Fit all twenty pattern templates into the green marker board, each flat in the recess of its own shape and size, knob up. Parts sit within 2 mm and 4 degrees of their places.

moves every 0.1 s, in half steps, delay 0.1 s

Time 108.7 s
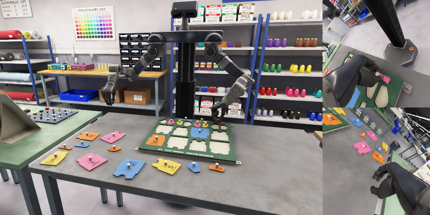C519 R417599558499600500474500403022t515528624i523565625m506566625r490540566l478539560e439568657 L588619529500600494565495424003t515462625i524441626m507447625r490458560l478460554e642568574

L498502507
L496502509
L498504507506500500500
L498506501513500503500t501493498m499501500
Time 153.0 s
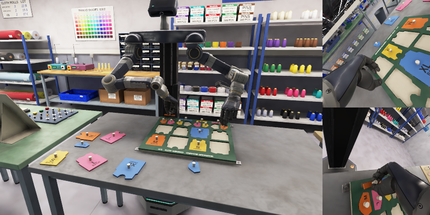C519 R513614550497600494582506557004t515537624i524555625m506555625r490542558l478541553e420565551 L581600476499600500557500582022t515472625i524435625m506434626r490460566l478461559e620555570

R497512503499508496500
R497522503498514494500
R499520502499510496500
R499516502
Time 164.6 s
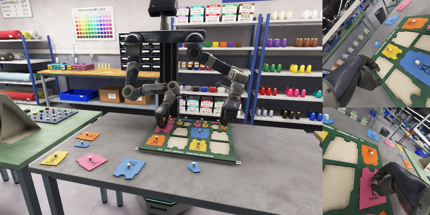C519 R503620510501600495431497428003t516536624i524554626m506555625r490542558l478541553e449584562 L581600476499600500557500582022t515472625i524435625m506434626r490460566l478461559e620555570

R502504499505500503500t500504499i499497499m500498499
R500502500502500501500t500501500i500499500m500499500
R500498500t500499500i500501500m500501500
Rt500498500i500502500m500502500
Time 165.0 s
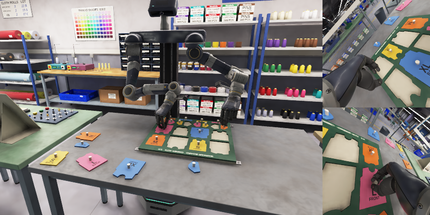C519 R503621510499600498431498428005t516535624i524554626m506555625r490542558l478541553e451583561 L581600476499600500557500582022t515472625i524435625m506434626r490460566l478461559e620555570

Rt500497500i500504500m500504500
Rt500496500i500505500m500505500
Rt500494500i500511500m500508500r500499503l500499502
Ri500508499r500499505l500499504
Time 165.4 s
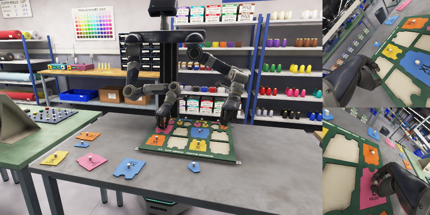C519 R503621510499600498431498428013t515532624i524558626m506560625r490542558l478541553e451583560 L581600476499600500557500582022t515472625i524435625m506434626r490460566l478461559e620555570

Rt500498500r500500504l500499503
Rr500501503
Rr500500502l500500502
Rr500499503
hold
Rl501499502
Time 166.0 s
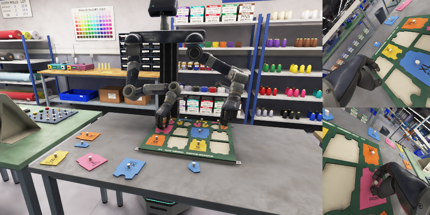C519 R503621510499600498431498427022t515528624i524565625m506565625r490541565l478540558e451583560 L581600476499600500557500582022t515472625i524435625m506434626r490460566l478461559e620555570

hold
R499496502t500496500i500503500m501504500
R499480502
R499462502i500503500
R499452502501500498500m500501500
R499450502503500497500
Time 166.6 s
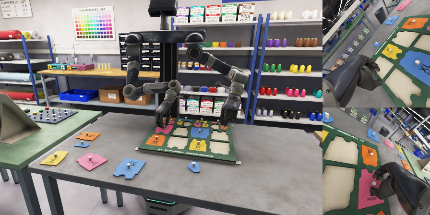C519 R503615510499600498431498428029t515525624i524569625m507569625r490540566l479539559e451581559 L581600476499600500557500582022t515472625i524435625m506434626r490460566l478461559e620555570

R496464501e501486481
R499482502502500499500
R499492502
hold
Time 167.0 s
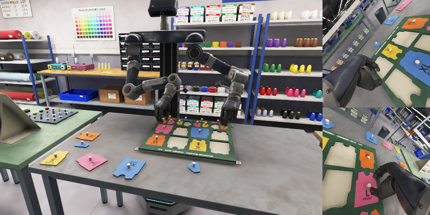C519 R503609510501600500431500427029t515525624i524569625m507569625r490540566l479539559e451580556 L581600476499600500557500582022t515472625i524435625m506434626r490460566l478461559e620555570

hold
B501500500
B507500500
B519500500
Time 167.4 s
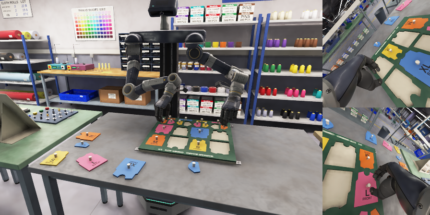C519 R503609510500600500431500428029t515525624i524569625m507569625r490540566l479539559e451579556 L581600476499600500557500582022t515472625i524435625m506434626r490460566l478461559e620555570

B532500500
B541500500
B546501500
B548501500
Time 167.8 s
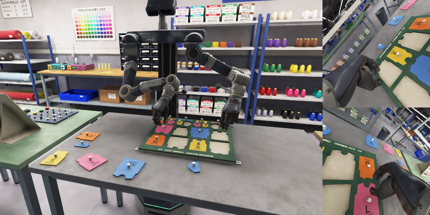C519 R499609495500600500431500428029t515525624i524569625m507569625r490540566l479539559e448579544 L577600462499600500557500582022t515472625i524435625m506434626r490460566l478461559e617555557

B545500501
B537500501
B526500500
B513500500
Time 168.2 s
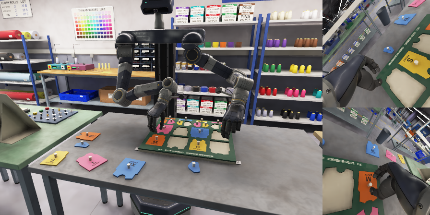C519 R494609476501600500431501427029t515525624i524569625m507569625r490540566l479539559e443580525 L572600443500600501557500582022t515472625i524435625m506434626r490460566l478461559e612555539

hold
hold
hold
hold
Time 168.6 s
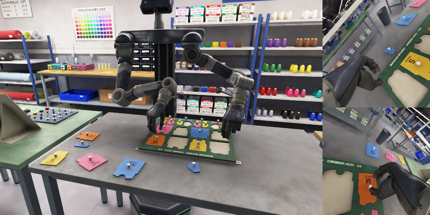C519 R495608476500600500431500427029t515525624i524569625m507569625r490540566l479539559e442580522 L572600443499600500557500582022t515472625i524435625m506434626r490460566l478461559e611555536

hold
hold
hold
hold
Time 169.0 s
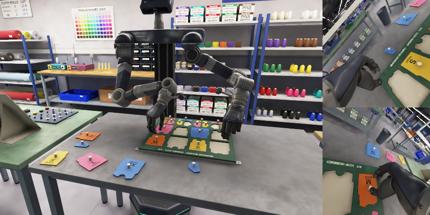C519 R494609475501600500431500427029t515525624i524569625m507569625r490540566l479539559e442579521 L572600441499600500557500582022t515472625i524435625m506434626r490460566l478461559e611555536

R481500499500494500500t500504500i500496500m500496500 L499498504
R461502492500486500500t500505499i499499500m500498500r500500499
R438502484500480500500t500503500i500498500m500498500r499500500
R420504480500476500500t500503500i500499500m500499500
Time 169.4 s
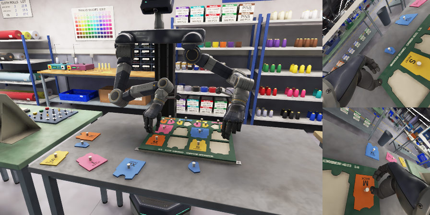C519 R489609474500600500437500423024t515528624i524567625m507567625r490540566l479539559e438581523 L572600442499600500557500582022t515472625i524435625m506434626r490460566l478461559e611555536

R405506478500470500500t500505499i500497499m500497499r500500498l500501498e417516553
R394504477498464501500t500501500i500499500m500499500r501500500l500501500e414514566
R390504476498464501500t500498500r500500501l500500501e423510575
R389506474500464500500e432502572
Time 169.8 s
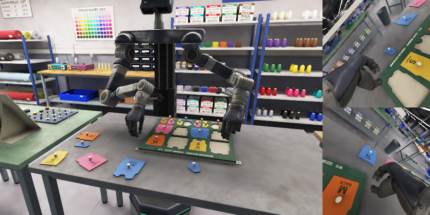C519 R467610468500600500458500409019t515531624i524565625m507565625r490540565l479540558e420584535 L572600442499600500557500582022t515472625i524435625m506434626r490460566l478461559e611555536

R389506472500462500500e439494566
R386504470500462500500e442488555
R387504472500464500500e441478543
R387506472498464501500e440468531
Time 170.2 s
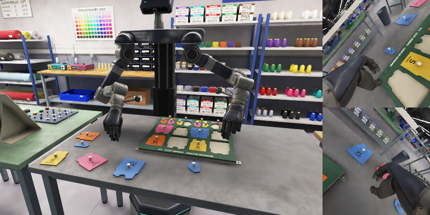C519 R443612461501600501485501401022t515528624i524566625m507565625r490540566l478539560e406583550 L572600442499600500557500582022t515472625i524435625m506434626r490460566l478461559e611555536

R387506472498464501500
R387506474500462500500
R389506474500462500500
R389504474498464501500
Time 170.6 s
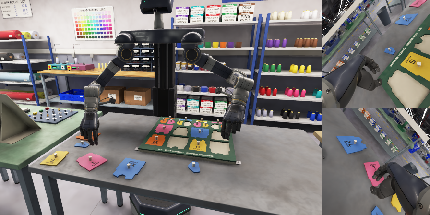C519 R414614454500600501517501402022t515528624i524566625m506565625r490540566l478539560e391572554 L572600442499600500557500582022t515472625i524435625m506434626r490460566l478461559e611555536

R389504474498464501500
R391504473500462500500
R402504475500466500500
R416504479498470499500
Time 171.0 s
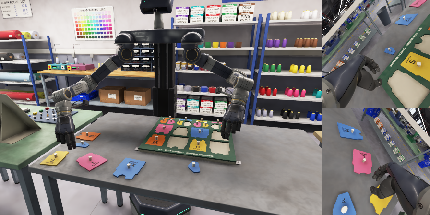C519 R393615448500600501540501409022t515528624i524566625m506565625r490540566l478539560e386565549 L572600442500600500557500582022t515472625i524435625m506434626r490460566l478461559e611555536

R431504483498474501500
R447502487498480501500
R465506493498488501500
R481508499501494502500
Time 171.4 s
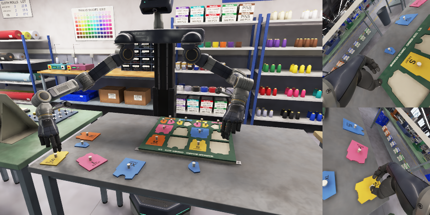C519 R379616444501600500556499417022t515528624i524566625m506565625r490540566l478539560e386558538 L572600442500600500557500582022t515472625i524435625m506434626r490460566l478461559e611555536

R492506502
R499504502
hold
hold
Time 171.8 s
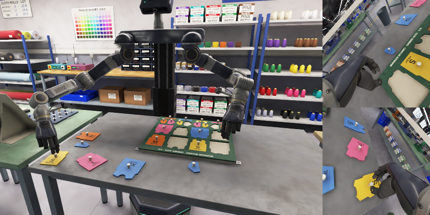C519 R377617444500600500557500418022t515528624i524566625m506565625r490540566l478539560e386557535 L572600442500600500557500582022t515472625i524435625m506434626r490460566l478461559e611555536

hold
R501518502
R501534502
R501532502
R501520502t500503500i500496500m500496500
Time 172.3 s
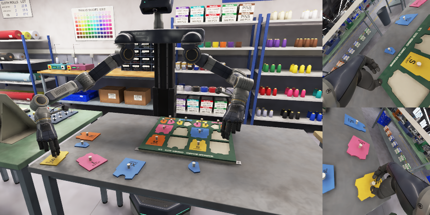C519 R377621444500600500557500418022t515528624i524566625m506565625r490540566l478539560e388558534 L572600442500600500557500582022t515472625i524435625m506434626r490460566l478461559e611555536

R501510502t500504500
Ri500495500m500495500
Rt500504500i500495500m500495500
Rt500504500i500495500m500495500
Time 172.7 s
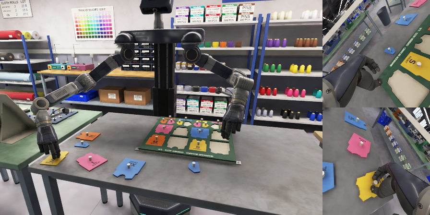C519 R377624444500600500557500418015t515531624i524562625m506561625r490540566l478539560e389559533 L572600442500600500557500582022t515472625i524435625m506434626r490460566l478461559e611555536

Ri500495500m500495500
Rt500504500i500495500m500495500
Rt500505500i500495500m500495500
Rt500501500i500499500m500499500
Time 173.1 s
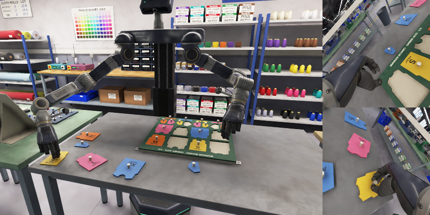C519 R377624444500600500557500418007t515534624i524556626m507556625r490540566l478539560e389559532 L572600442500600500557500582022t515472625i524435625m506434626r490460566l478461559e611555536

Rt500505498i499498499m500499499r500500499l500500499
R499500504t500507497m499498498r500500497l501500497
R501482504t500508498i499496499m499496498e489492507
R507458502r500500497
R527438499i499495499r500500497l501500497
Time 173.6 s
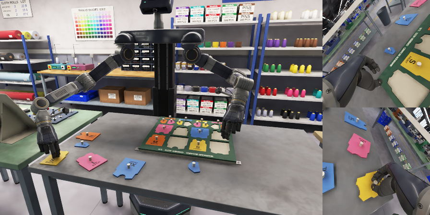C519 R377623444500600500557500418004t515536624i524555626m506555625r490540564l479539557e388558533 L572600442500600500557500582022t515472625i524435625m506434626r490460566l478461559e611555536

R553434498
R588456495500502500500i499496498r500500497
R614482492500504500500r500501498l500501498e505516511
R627496493e509516504
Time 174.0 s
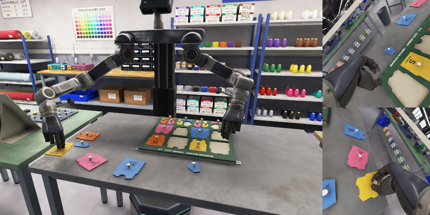C519 R389611443499600500556500417004t515536624i524554626m506554625r490540561l479539555e385558538 L572600442500600500557500582022t515472625i524435625m506434626r490460566l478461559e611555536

R628498497500504500500e514516496
R628498505r500501499l500501499e517516493
R628498513500502500500e518516491
R626500522500504500500e518516489
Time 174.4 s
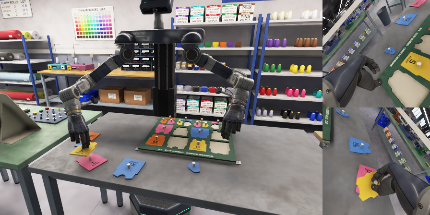C519 R417610442499600500554501416004t515536624i524554625m506554625r490541559l479540553e388562538 L572600442500600500557500582022t515472625i524435625m506434626r490460566l478461559e611555536

R623498527e520516489
R621498536499502498500e524518487
R620500545499504498500
R616500554
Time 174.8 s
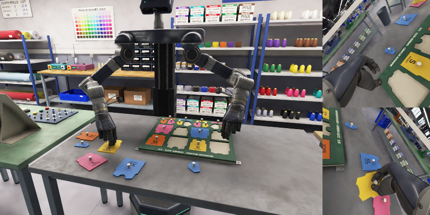C519 R445610447499600500553501415004t515536624i524554625m506554625r490541559l479541553e392566536 L572600442499600500557500582022t515472625i524435625m506434626r490460566l478461559e611555536

R613498559502502499500
R610498564502502499500
R607500569500504500500e541522483
R604500571
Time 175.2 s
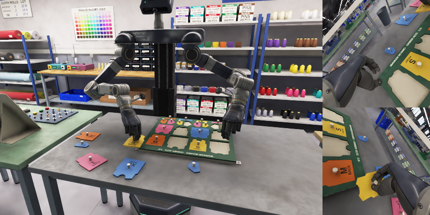C519 R471611460499600501551501414004t515536624i524554625m506554625r490541559l479541553e401572534 L572600442499600500557500582022t515472625i524435625m506434626r490460566l478461559e611555536

R601498574500502500500
R600498579
R598500581501502502500e564518475
R597500584e569514473
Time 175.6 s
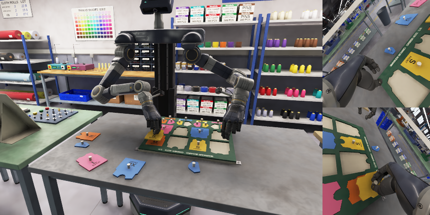C519 R495611476499600500549501413004t515536624i524554625m506554625r490541559l479541553e412578530 L572600442499600500557500582022t515472625i524435625m506434626r490460566l478461559e611555536

R595500582500502500500e574512476
R585500577e573508478
R574502567500502500500e568504482
R559506557e559502488
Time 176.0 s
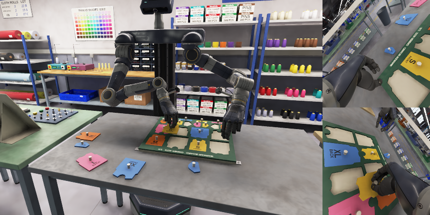C519 R516611494498600501548502412004t515536624i524554625m506554625r490541559l479541553e428580525 L572600442499600500557500582022t515472625i524435625m506434626r490460566l478461559e611555536

R545508544e546502494
R529512530e529502500
R515514517499502498500e515502502
R506512507e505502503
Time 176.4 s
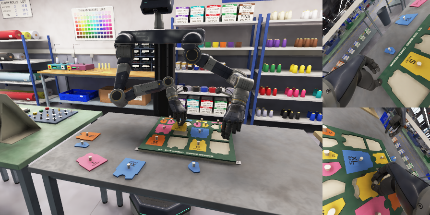C519 R527613503498600501547502412004t515536624i524554625m506554625r490541559l479541553e438581523 L572600442499600500557500582022t515472625i524435625m506434626r490460566l478461559e611555536

R501506504
hold
hold
hold
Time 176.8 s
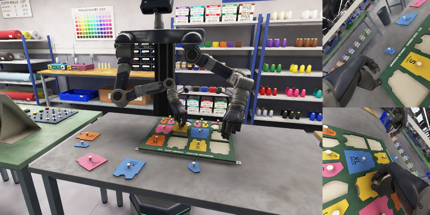C519 R527615504498600501546501411004t515536624i524554625m506554625r490541559l479541553e439581524 L572600442499600500557500582022t515472625i524435625m506434626r490460566l478461559e611555536

R498510501502496501500
R498520501505494503500
R497520503
R499516502
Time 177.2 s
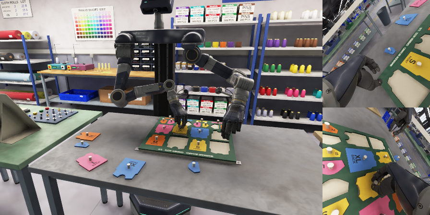C519 R527618504497600503549504413004t515536624i524554625m506554625r490541559l479541553e438581524 L572600442499600500557500582022t515472625i524435625m506434626r490460566l478461559e611555536

R498510501
R500504500
R501500498
R503502495
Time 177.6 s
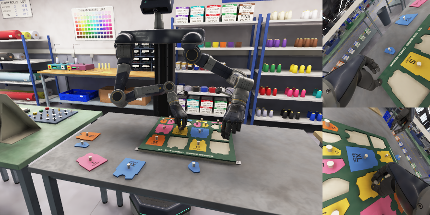C519 R527620504497600503549504413004t515536624i524554625m506554625r490541559l479541553e438582525 L572600442499600500557500582022t515472625i524435625m506434626r490460566l478461559e611555536

R501504498497498497500
R497504503495498495500
R495502505495500495500m501498500r500501499
R495502505495500495500t501506498i499497499
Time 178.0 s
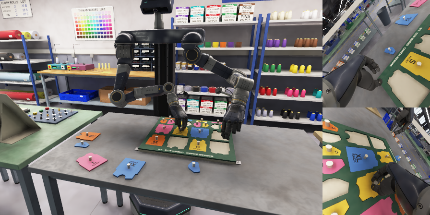C519 R528621503499600501549501413004t515535625i524554625m506554625r490541559l479541553e437582526 L572600442499600500557500582022t515472625i524435625m506434626r490460566l478461559e611555536

R497502505t500502500i500499500m500499500r499500500
Rt500499500i500501500m499500499r500499501
Rt500497500i500502500m499502499
Rt500496500i500503500m500503500
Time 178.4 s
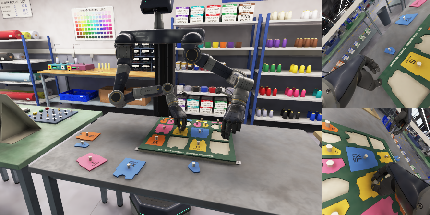C519 R527621503501600499549499413005t515535625i524555626m506555626r490541559l479541553e436583527 L572600442499600500557500582022t515472625i524435625m506434626r490460566l478461559e611555536

Rt500495500i500504500m500504500
Rt500491500i500508500m500510500r500500502l500498502
Rt500491500m500508500r500498503l500499504
Rt500492500r500498503l500499503
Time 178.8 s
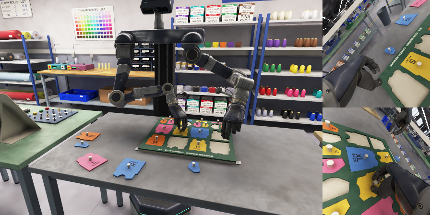C519 R528621503501600499549499413018t515529624i524562625m506562625r490541560l479540554e436583527 L572600442499600500557500582022t515472625i524435625m506434626r490460566l478461559e611555536

Rr500499503
Rl500500502
Rr500500502
Rt500499500r500500502
Rt500500501l500500502
Rr500501502l501499502
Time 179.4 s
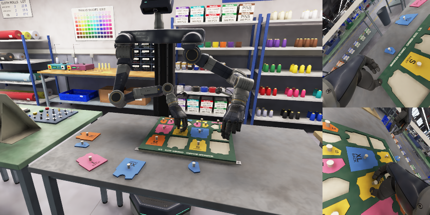C519 R528621503501600499549499413026t515524624i524565626m506565625r490539565l478540558e436583527 L572600442499600500557500582022t515472625i524435625m506434626r490460566l478461559e611555536

R499496502t500497501i500504500m500504500
R499482502
R495462497t500499500
R480452479t500502500e490484478
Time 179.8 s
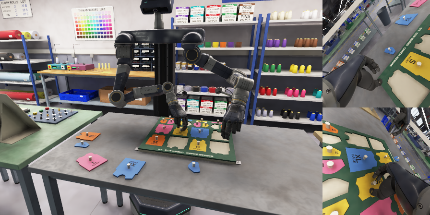C519 R527618503501600499550499413031t515522625i524568626m506569625r491540566l479539560e436583527 L572600442499600500557500582022t515472625i524435625m506434626r490460566l478461559e611555536

R463454456
R446472432500498500500
R434488416500496500500t500505500i500497500m500496500
R426496410500496500500t500506498m500498499r500500499l500500499e441480497
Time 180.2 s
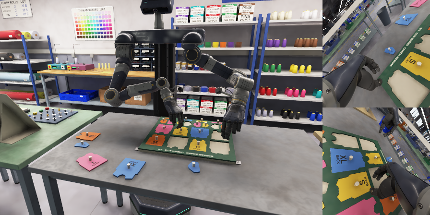C519 R518611491501600499550499414029t515524625i524569626m506569625r491540566l479539560e430580524 L572600442499600500557500582022t515472625i524435625m506434626r490460566l478461559e611555536

R426498408t500503500m500497500r499500500l500501500e445474494
R428500410500498500500t500501500
R428500410500496500500
R428498410500496500500
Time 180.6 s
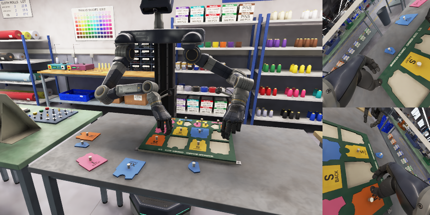C519 R502611470500600499553499415022t515528625i524566626m506566625r490540566l479540560e418575524 L572600442499600500557500582022t515472625i524435625m506434626r490460566l478461559e611555536

R428498410500496500500l500499500e470468481
R428498410e475464478
R428498410500498500500
R428498410500496500500
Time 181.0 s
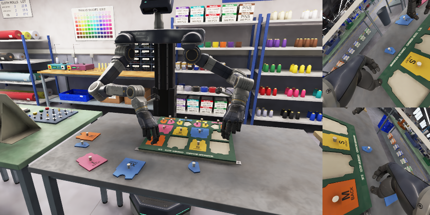C519 R486610449500600500555500416022t515528625i524566626m506566625r490540566l478539560e411569520 L572600442499600500557500582022t515472625i524435625m506434626r490460566l478461559e611555536

R429500411
R435502420498498501500
R445506432498498501500
R457514449500498500500
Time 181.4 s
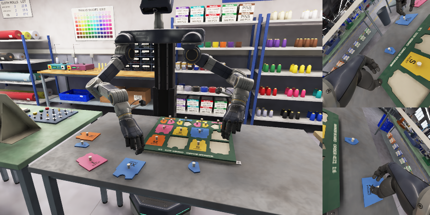C519 R471611430500600500557500418022t515529625i524566626m506566625r490540566l478539560e410562515 L572600442500600500557500582022t515472625i524435625m506434626r490460566l478461559e611555536

R467524463e514488482
R480526479
R490522492
R496512501
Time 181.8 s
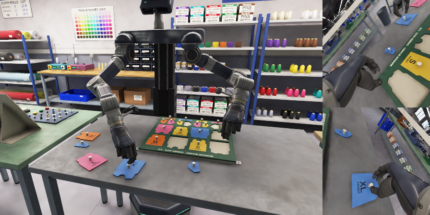C519 R465616422500600501557501418022t515529625i524566626m506566625r490540566l478539560e413560511 L572600442499600500557500582022t515472625i524435625m506434626r490460566l478461559e611555536

R499504502
hold
R499500502
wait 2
R499514504
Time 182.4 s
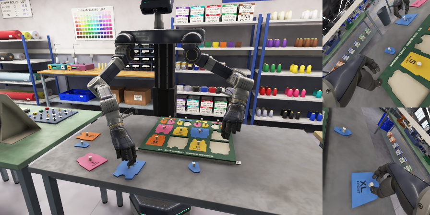C519 R465618422500600501557501418022t515529625i524566626m506566625r490540566l478539560e414560511 L572600442499600500557500582022t515472625i524435625m506434626r490460566l478461559e611555536

R498530507498500501500
R497530505
R497520503t500505500i500495500m500496500
Rt500506500i500494500m500495500
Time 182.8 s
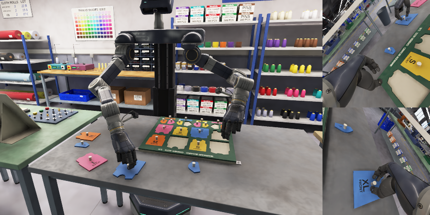C519 R465623422500600500557500418022t515529625i524566626m506566625r490540566l478539560e415563512 L572600442499600500557500582022t515472625i524435625m506434626r490460566l478461559e611555536

R499502502t500506500i500494500m500495500
Rt500506500i500494500m500495500
Rt500506500i500494500m501495500
Rt500506500i500494500m501495500
